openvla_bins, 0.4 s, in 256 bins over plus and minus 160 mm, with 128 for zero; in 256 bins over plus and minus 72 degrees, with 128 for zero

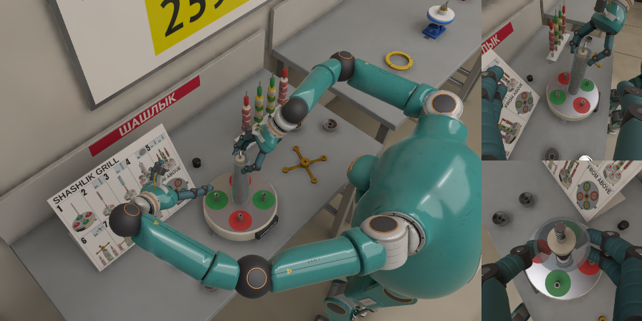R 4 2 1313, -61 59 53, -26 -78 57, 49, tips 0 -33 145, 12 33 146, -12 34 146. L -149 45 1124, 40 -35 85, 89 36 -27, 126, tips 0 75 145, 12 -74 147, -12 -74 147. Base. Camera 1334, 0 -60 -80

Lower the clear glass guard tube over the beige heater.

127 131 132 128 128 128 96 128 114 131 128 140 130 128 140 130 128 128 128 128 128 128 255 128 128 128 128 128 128 128 128 128 128 128 128
